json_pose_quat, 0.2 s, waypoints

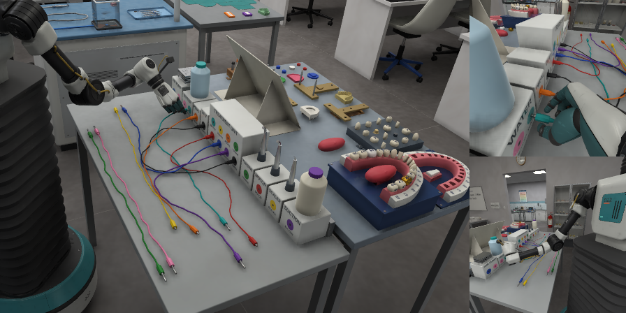R 455 -525 53, 38 -42 -82, -74 -68 0, 12, tips 15 28 124, 15 65 126, 6 43 71, -10 41 65, -22 39 59. Base. Camera -1160 -1137 1022, 80 18 -57, 28 -96 9
{"arm": {"position": [0.455, -0.525, 0.053], "rotation": [0.118, 0.875, -0.384, 0.272], "gripper": 0.012, "thumb": [0.015, 0.028, 0.124], "index": [0.015, 0.065, 0.126], "middle": [0.006, 0.043, 0.071], "ring": [-0.010, 0.041, 0.065], "little": [-0.022, 0.039, 0.059]}, "base": [0.000, 0.000, 0.000]}

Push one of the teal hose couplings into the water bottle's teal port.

{"arm": {"position": [0.453, -0.522, 0.052], "rotation": [0.130, 0.868, -0.376, 0.298], "gripper": 0.011, "middle": [0.006, 0.043, 0.073], "ring": [-0.010, 0.040, 0.065], "little": [-0.021, 0.039, 0.059]}}
